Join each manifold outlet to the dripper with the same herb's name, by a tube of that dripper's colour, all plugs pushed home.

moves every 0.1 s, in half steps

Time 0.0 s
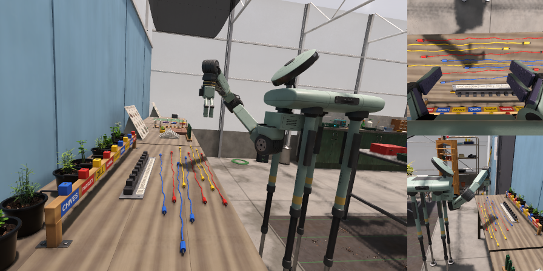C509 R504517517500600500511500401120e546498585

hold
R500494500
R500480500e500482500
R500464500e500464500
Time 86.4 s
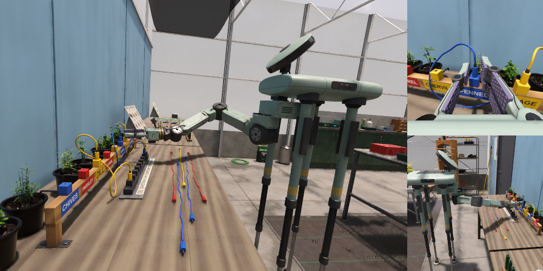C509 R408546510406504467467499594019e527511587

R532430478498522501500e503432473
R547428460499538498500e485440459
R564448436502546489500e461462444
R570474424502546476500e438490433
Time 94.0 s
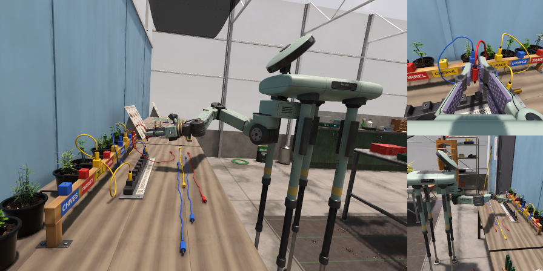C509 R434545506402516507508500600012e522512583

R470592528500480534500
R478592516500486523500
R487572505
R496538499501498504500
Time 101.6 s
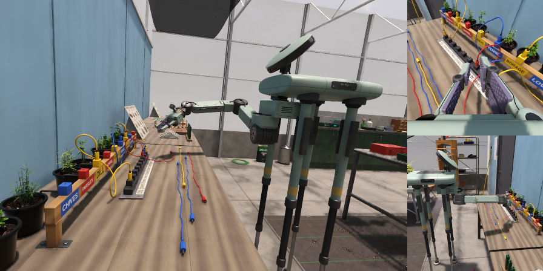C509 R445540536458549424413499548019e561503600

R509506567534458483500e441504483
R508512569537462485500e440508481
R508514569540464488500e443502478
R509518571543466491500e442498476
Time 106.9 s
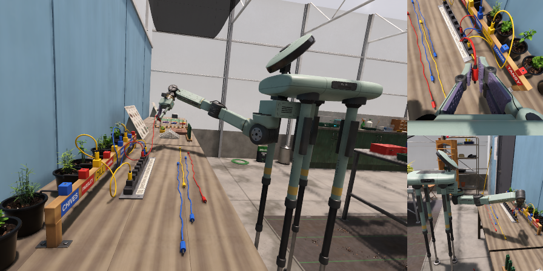C509 R430527582474568431406500535012e521511582

R444460503469544513500
R442462504471544515500
R438466505473546518500
R438472505475548520500
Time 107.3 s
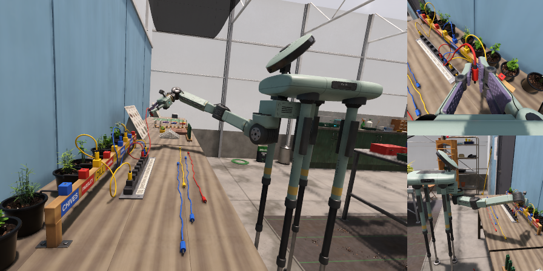C509 R419520583449552431419500559012e529515590

R441476507478550521500e562526548
R443482506480550522500e562524541
R441490507481550524500e553526534
R443502506484550525500
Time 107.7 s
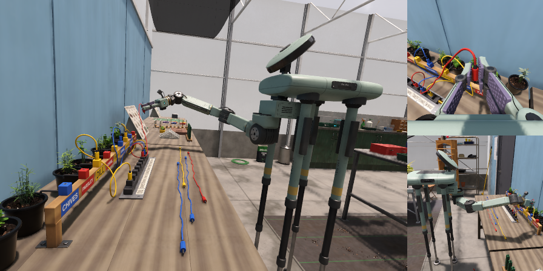C509 R407516585422533447444500583012e540520597

R444514505486548526500
R446534504489550527500
R448556504491548529500
R461586504494540525500
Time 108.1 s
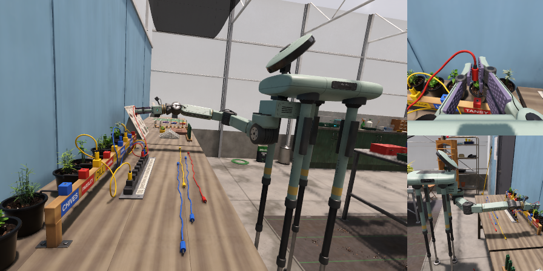C509 R396522586404513475475500597012e544523600

R473608501497530520500
R485606501498518513500
R494582500500508506500
R500544500
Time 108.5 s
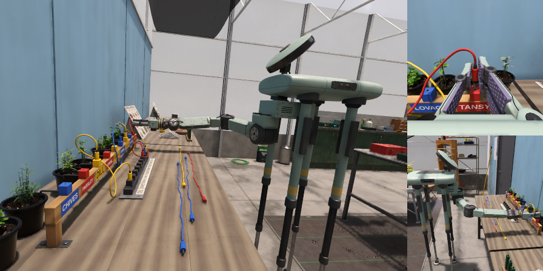C509 R392543587401503490490500599012e542530600

hold
hold
R500500500
hold
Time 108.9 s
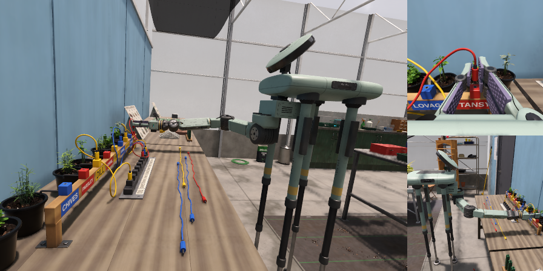C509 R392544587401503490490500599012e542531600

R500502500
R499506498
R497512499
R498518501
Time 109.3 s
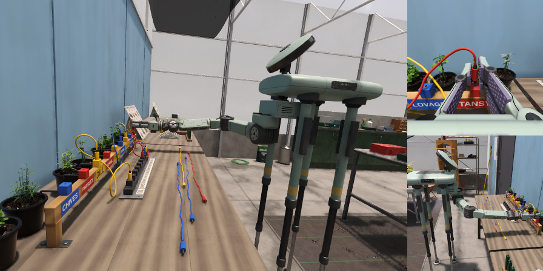C509 R392545587401503490490499599012e542532600

R498520501
R500524500
R499526498
R499532498
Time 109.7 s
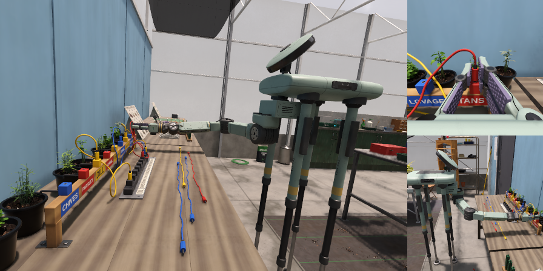C509 R392548587401501490490499599012e542537600

R497536499
R497540499
R497544499
R497548499
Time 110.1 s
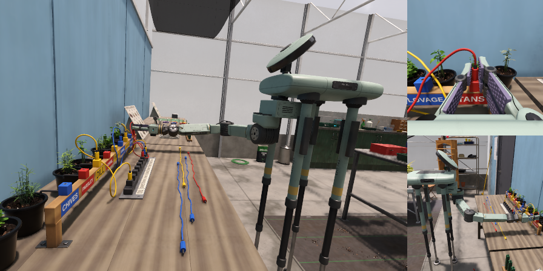C509 R392550587400499490490499600012e542542599

R497544499
hold
hold
R497534499
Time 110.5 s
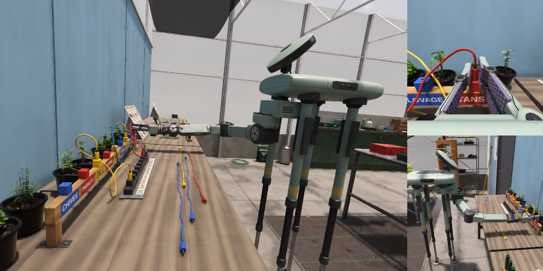C509 R392550587400498490490499600012e542543599

R497522499
R497510499
R497498499
R497496499500500494500
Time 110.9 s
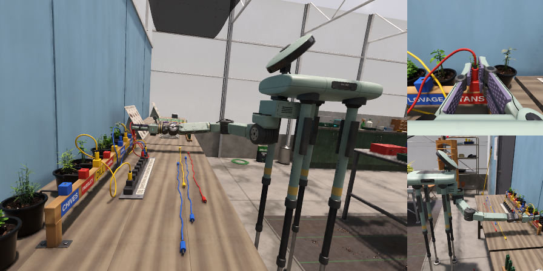C509 R392549587401502490490499599012e542538600

hold
hold
hold
R500496500500500500510
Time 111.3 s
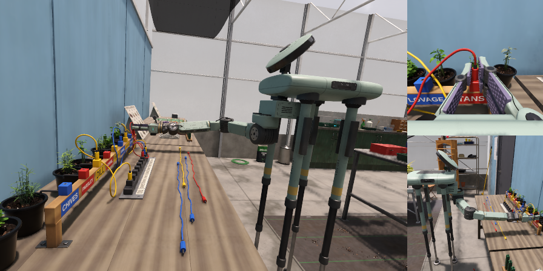C509 R392549587401503490490499600012e542535600

hold
hold
hold
hold
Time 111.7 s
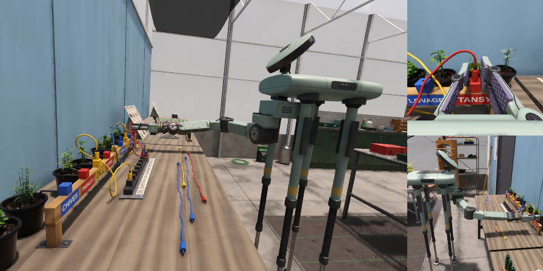C509 R392549587401503490490499600022e542535600

hold
hold
R524498502
R544490505500500500497
R544468505499498498500
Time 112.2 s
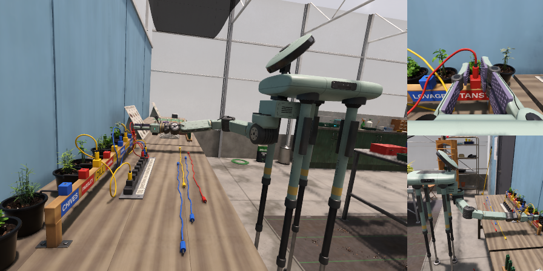C509 R396548587400503491490499600022e546532601

R530448500500496494500
R532432488502488482500
R550424480506482468500
R561438469509474461500
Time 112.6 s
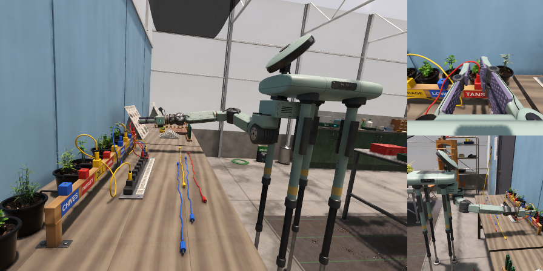C509 R402538586402511485485500599019e553515602

R566458464511470460500
R566484464511466460500
R569490460514464461500
R572496459517462464500
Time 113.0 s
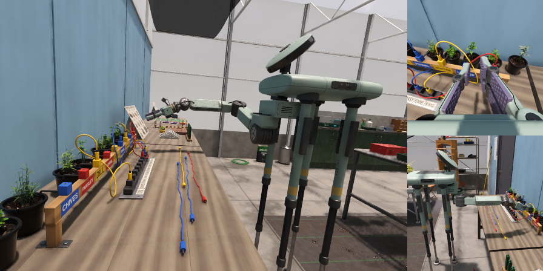C509 R416530578414540468465500594019e559506601

R570500458516462469500
R570506458519460470500
R572510457521458471500
R570512458522458473500e483498493
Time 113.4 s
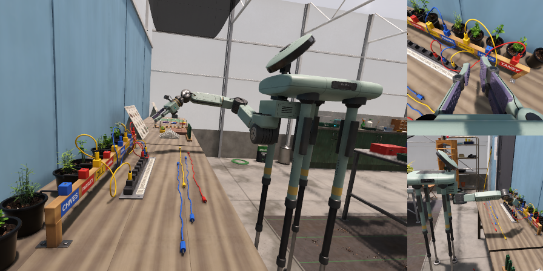C509 R432530568439564453438499579019e559501599

R568514458523458475500e478510497
R569518460523456477500e478512497
R570518460527456480500e478498493
R569520460527458482500e478502493
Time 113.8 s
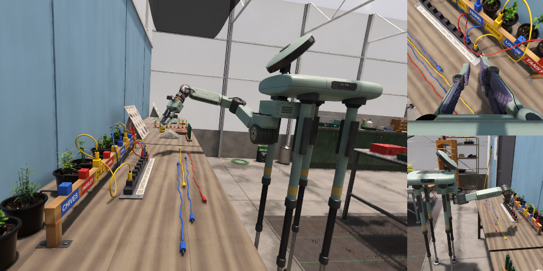C509 R445533561462578451420500560019e556502598

R566522459530458483500e478502493
R563526462531456485500e475512496
R561528463532456488500e479504495
R560530466533458490500e487492492
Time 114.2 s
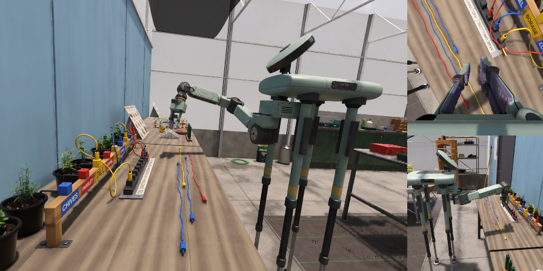C509 R460538552487592463405499530019e552503598

R558532466533460492500e487496492
R558540466534460494500e483506495
R553548470535462496500e488502496
R548562474536466500500
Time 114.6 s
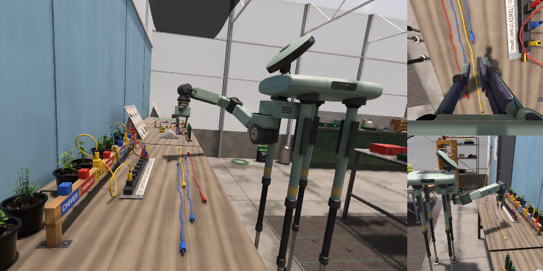C509 R471546545499599485400499503019e550502597

R541576477534470500500
R526578484523480500500
R512564491511490500500
R506538498
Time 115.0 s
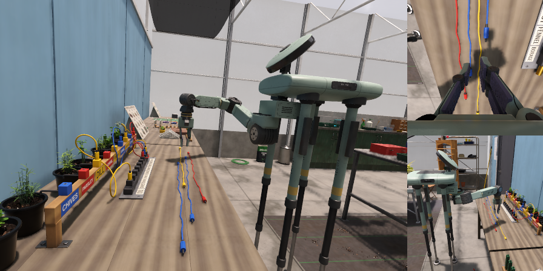C509 R477561541500600502401500487019e548502596

R502514499500498500500
hold
hold
B501503500
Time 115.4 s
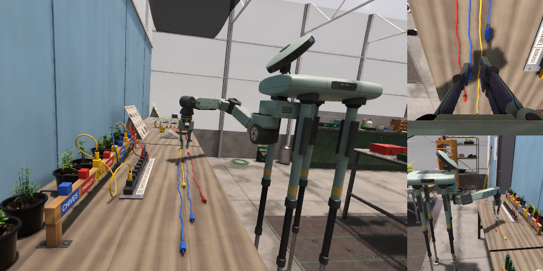C509 R477563541500600503401500487019e548503596

B505510500
B511520500
B515527501
B516529501
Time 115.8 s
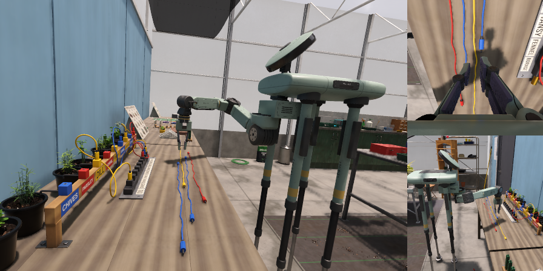C509 R474563534500600502401500487019e545503589

B514526501
B509517500
hold
hold
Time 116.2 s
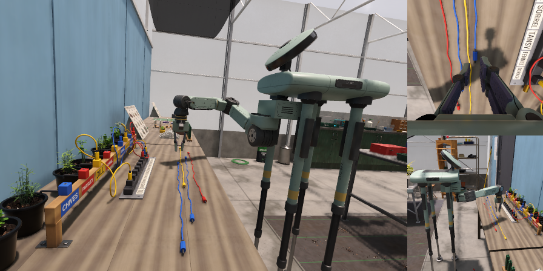C509 R471563526500600503401500486019e542503581

hold
hold
hold
hold
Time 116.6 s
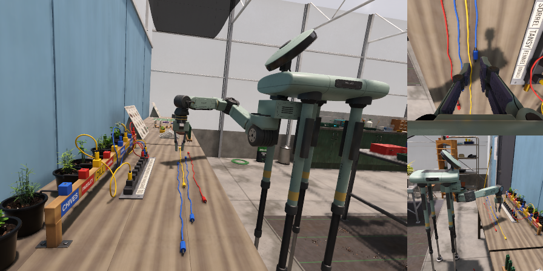C509 R471563526500600502401500486019e542503581

R500530500
R498554501
R498546501
hold
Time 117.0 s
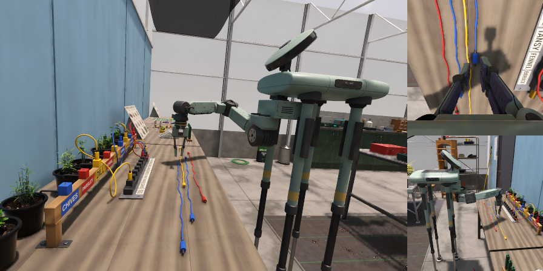C509 R471570526500600502401500486019e541506582

hold
hold
R501516480
R502532459
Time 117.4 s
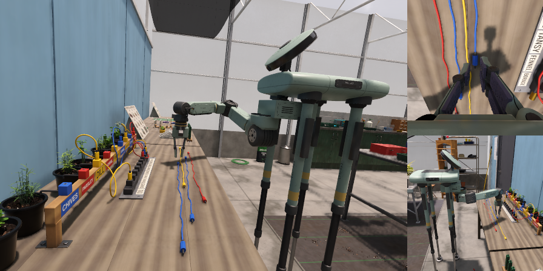C509 R471572524500600502401500486019e540507582

R502542446
R501540451
R502536470
R500530487
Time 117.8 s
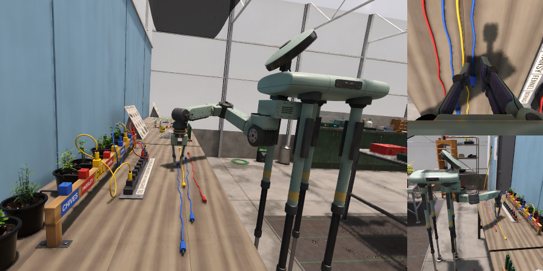C509 R471580516500600503401500486019e534509579

R500522500
R500514500
R504506501
R508502505
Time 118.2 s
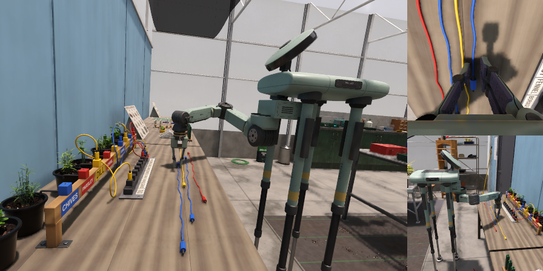C509 R472583516500600502401500486019e533511580

R505500519
R499500532
R494500532
R496500523
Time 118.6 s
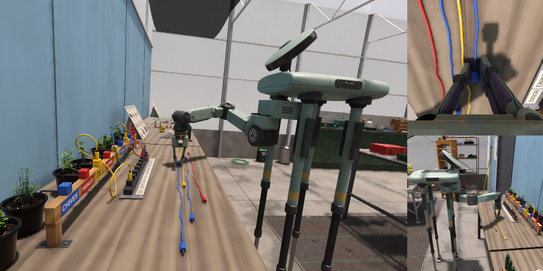C509 R472583521500600502401500486019e537511582

R498500511
hold
hold
R500500500501500502481
hold
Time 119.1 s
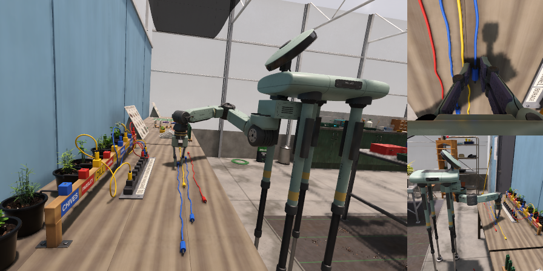C509 R472583522500600502401500486019e538511582

hold
hold
hold
hold
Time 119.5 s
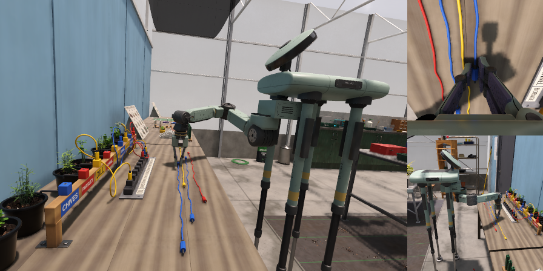C509 R472583522499600503401499486013e538511582

hold
hold
hold
hold
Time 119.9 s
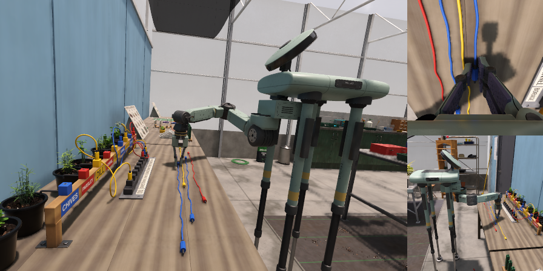C509 R472583522499600503401499486012e538511582

R499472498497498499500
R500442494493496498500
R497414486483486495500
R494402479471476491500
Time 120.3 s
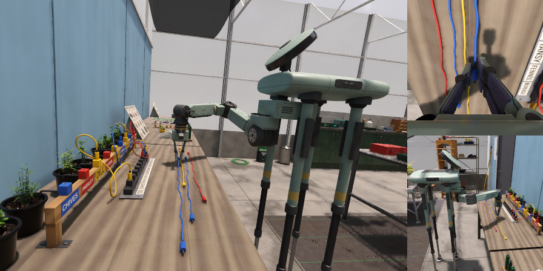C509 R472575521500600499401500484012e539509582

R491406469462470488500
R490420461459470485500
R488432455455472482500
R487440452455474480500
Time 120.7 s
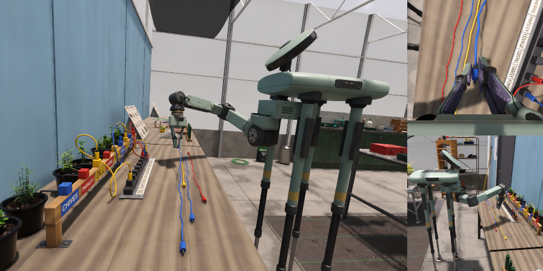C509 R469555514512595471407500463012e536514582

R487444447454476478500
R485448442454480474500
R484454438454486472500
R481456430451492471500
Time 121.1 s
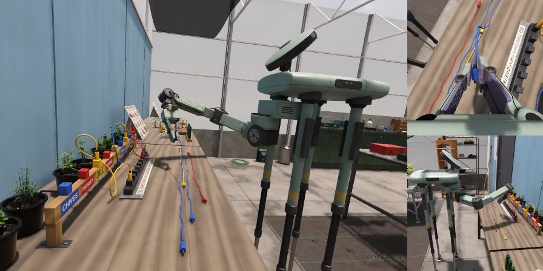C509 R466544503532578445413500450012e523522576

R479458425452500473500
R477460423454508474500e463548473
R475466420455520476500e477552485
R473472420458528479500e494556496
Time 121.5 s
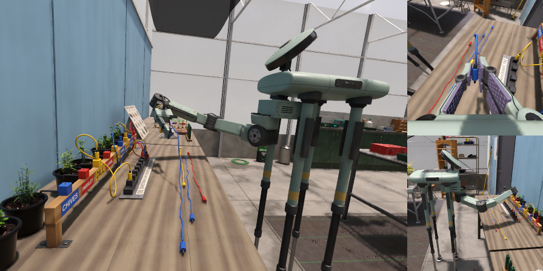C509 R461536487540550423411500454012e515532571

R475478424462538484500e509560507
R474480429466542487500e526556518
R474486435469548492500
R474492441475550494500
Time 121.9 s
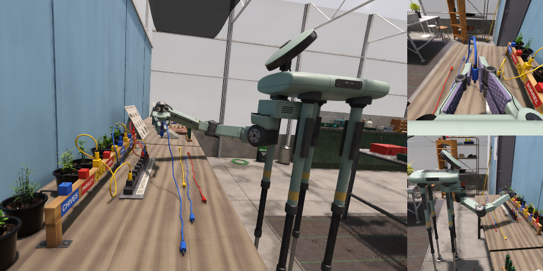C509 R456532474523528407403500476012e519543574

R477498447478552497500
R478502451481554500500
R479504454485556501500
R481506458488554502500
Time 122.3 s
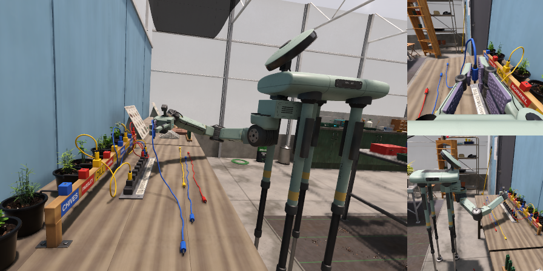C509 R451531463488514402401500512012e527548579

R481510460489556504500
R485514463491554503500
R488516466492550503500e498310488
R488520472495548504500e479304452
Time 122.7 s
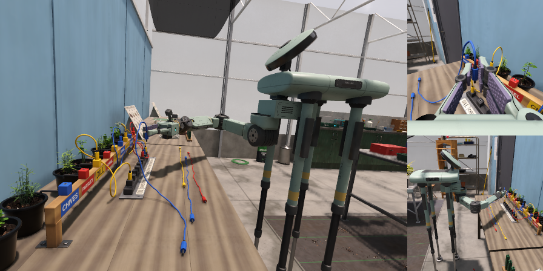C509 R447533455452506412412501548012e530524581

R485526476497552503500e461338427
R483532476499556503500e437398414
R481540477499558503500e416468415
R482550479501556502500e401534421
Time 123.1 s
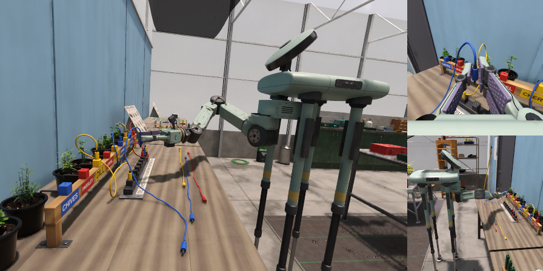C509 R444538450424502435435500576012e518503566

R482572481500554500500e393578415
R481590482501552497500e394592402
R486594484501540497500e418584408
R491580488502522499500
